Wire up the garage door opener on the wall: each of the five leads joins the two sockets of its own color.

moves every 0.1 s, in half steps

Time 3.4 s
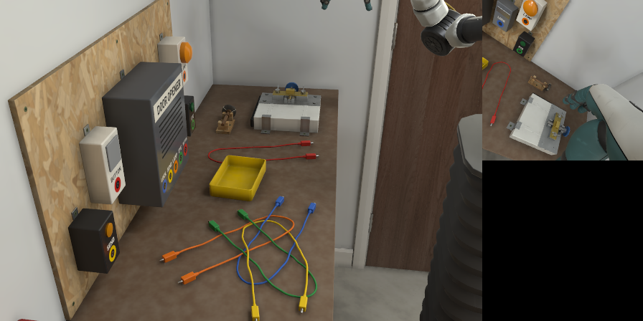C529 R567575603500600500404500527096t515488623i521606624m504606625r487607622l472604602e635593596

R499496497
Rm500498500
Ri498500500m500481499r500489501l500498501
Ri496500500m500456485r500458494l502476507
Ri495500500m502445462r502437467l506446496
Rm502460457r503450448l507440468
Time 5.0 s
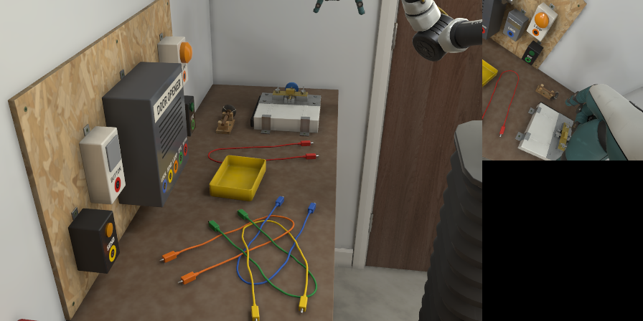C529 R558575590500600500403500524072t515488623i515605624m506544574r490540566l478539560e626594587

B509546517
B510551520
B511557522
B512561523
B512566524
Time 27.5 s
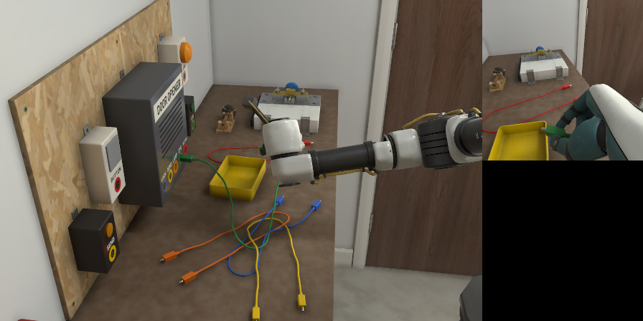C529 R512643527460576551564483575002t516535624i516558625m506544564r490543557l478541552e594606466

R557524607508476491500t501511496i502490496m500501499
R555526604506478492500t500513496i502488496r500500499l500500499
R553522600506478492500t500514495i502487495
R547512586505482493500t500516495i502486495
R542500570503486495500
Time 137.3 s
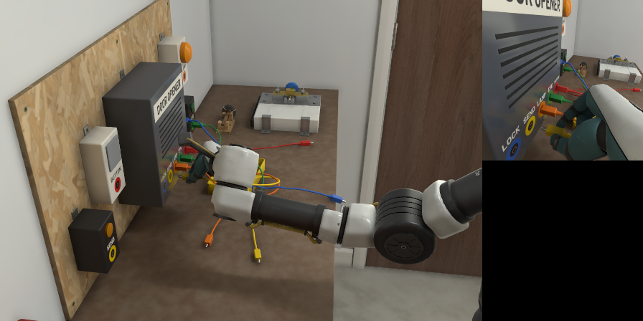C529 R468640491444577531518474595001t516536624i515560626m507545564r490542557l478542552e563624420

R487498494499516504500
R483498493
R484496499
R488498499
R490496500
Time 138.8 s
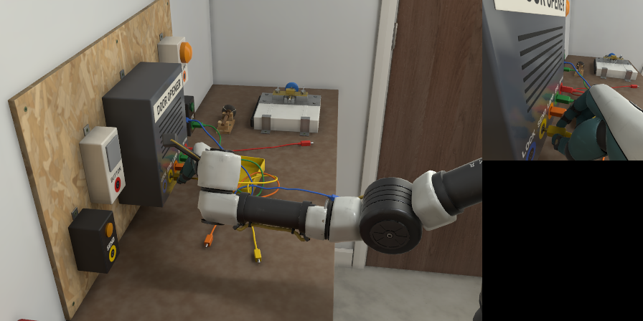C529 R462640491445576536525474593000t514537623i516559625m507545564r490543556l478542552e556618419

R491494499499492494500i505473487l500500499
R488494499500488493500t506526488m500500499
R487496498500488493500i505472486
R485498494498490496500
R481500492
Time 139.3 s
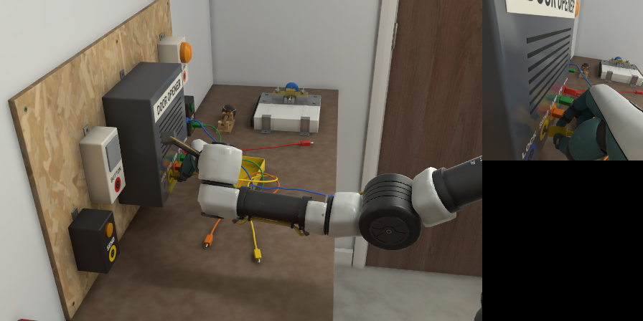C529 R462640492447579532518474595000t513539623i516560625m507545563r490543556l478542551e555617420

R477502491
R475504490t508524489
R475504490
R476504489t507524489
R476504489
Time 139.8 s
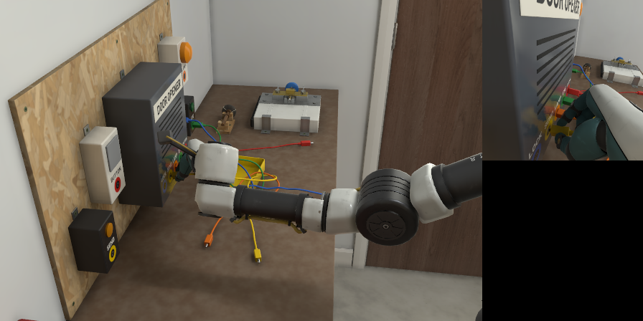C529 R460640492447579532517474595000t511540622i516561625m507545563r490543556l478542551e553614420

R478506490
hold
hold
R482506488
R481508485
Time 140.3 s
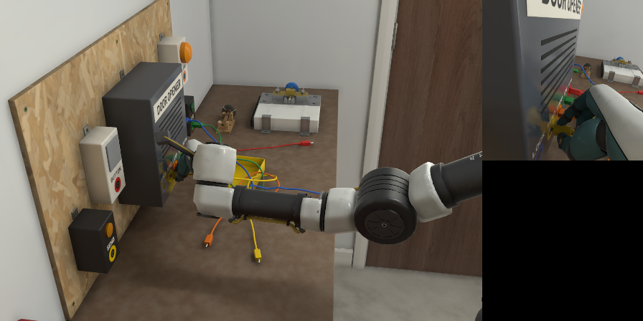C529 R459640491447579532518474595000t508542621i515563626m507545563r490543556l478542551e553614419

R480506484
R480504484
R480504486
R481504489
R481508489
R481514489
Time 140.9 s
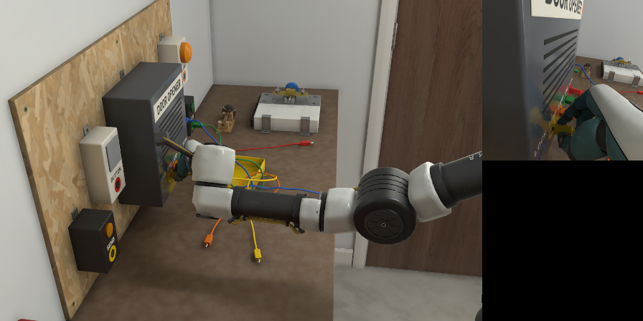C529 R459640491447579532518473595000t508543621i515564626m507545563r490543556l478542551e552613419

R481514492
hold
R483506493498496499500
R486502493
R484502491
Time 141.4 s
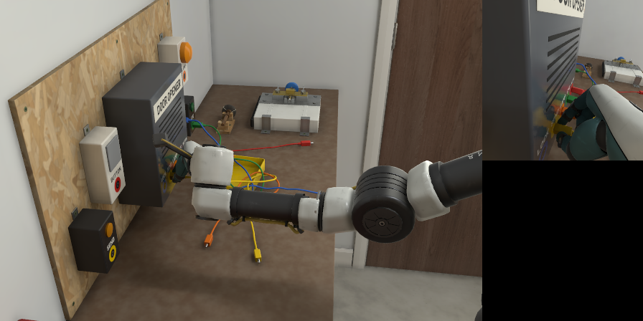C529 R458640491447579532517473595000t510542621i515564626m507545563r490543556l478542551e552613419

R484504489
hold
hold
R491504489t504512496i503482495
R496504488t499500500i500499500
R501504488t500498500i500502500
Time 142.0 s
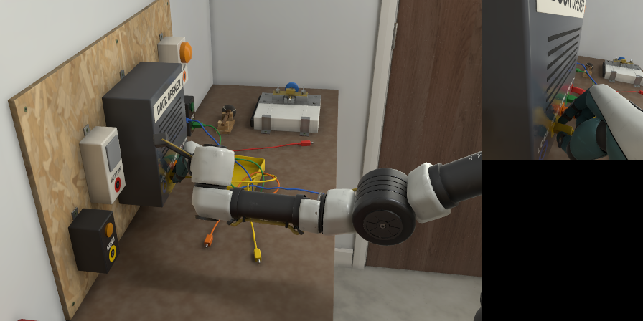C529 R458640490447579531517474595000t509543621i515568627m507545563r490543556l478542551e552614419

R506502487t500495500i500502499
R517486485t502490502i501500499m500499503r500499502l500499501
R530468482498496499500t503489502m500499506r500500504l501497503
R536454479497484498500t504491502i501495498r500499504l500499504
R538452477495470497500i500495499m499500506r500499503l501499503
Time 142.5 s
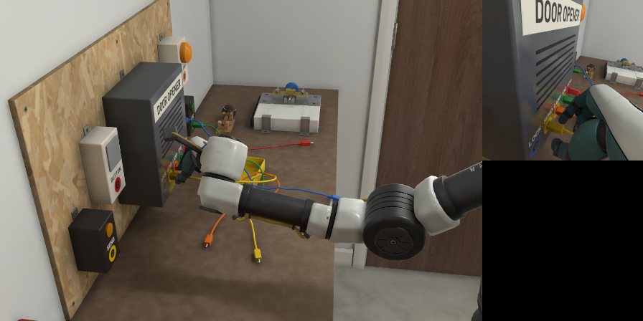C529 R463635486446580526509475596011t513530623i516568625m507544568r490542560l478540554e558620418

R538460480493452495500t502497501i500496500m499500506r500497504l500501504
R538470480492438494500r500498504l501499504
R538482480490430493500i500499500l501499504
R538492480490430493500t501499500m500500501r500500502
R539502478490432493500r500500502l500500501
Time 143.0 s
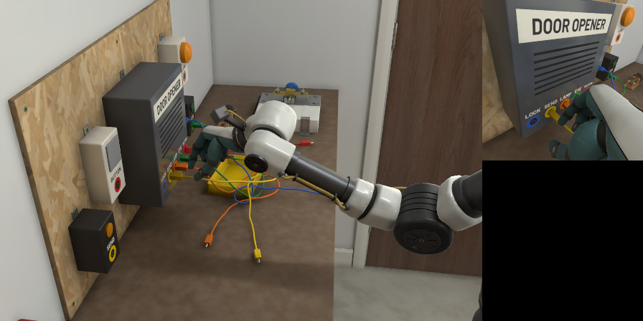C529 R472631481445583490458483589012t515528624i516566625m506543574r490540565l479539559e575628430

R541510480492432494500m500500501
R544516479492432494500
R547524481490434493500
R551532482488434492500
R557542481488432492500
